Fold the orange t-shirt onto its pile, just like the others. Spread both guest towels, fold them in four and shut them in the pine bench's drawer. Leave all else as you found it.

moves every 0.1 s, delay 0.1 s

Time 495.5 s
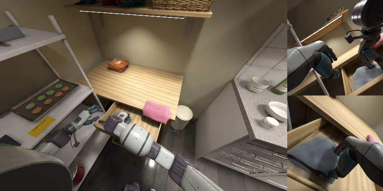C549 R460692341500600498532502595077t521509653i530607655m506607655e551651258 L416659342536567565467574442040t521472653i530412654m506412654e362615187 E512548

R500502500
Ri499500500
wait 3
R500503500m501500500
R500504500499500500500
R500504500
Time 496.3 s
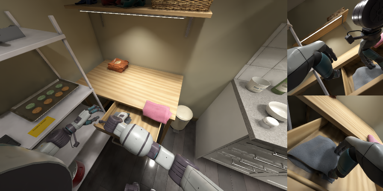C549 R460693341499600498532502595078t521509653i529607655m506607655e551651258 L416659343536567565467574442040t521472653i530412654m506412654e363615187 E512548

R500503500498500501500m500501500
Ri500499500m500499500
R500503500499500500500t500501500
Rt500507500i500495500m500498500
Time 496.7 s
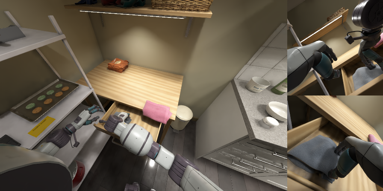C549 R460693341499600497532503595078t521509653i529607655m506607654e551651258 L416659343536567565467574442040t521472653i530412654m506412654e363615187 E512548

Rt501512500i500492500m500496500
Rt501515499i500490500m500495500
Rt501516499i500488500m500492500
Rt500510499m500493500
